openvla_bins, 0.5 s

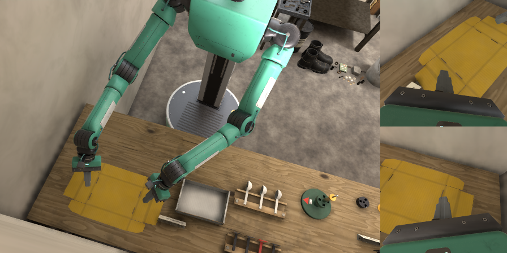R -435 241 1187, -11 91 39, -95 1 -30, 0. L -186 311 1183, -61 64 46, -40 -75 52, 0. Base. Camera 2097, 9 -43 -90

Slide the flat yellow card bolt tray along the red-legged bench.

115 136 167 129 127 129 0 124 145 159 128 128 128 1 128 128 128
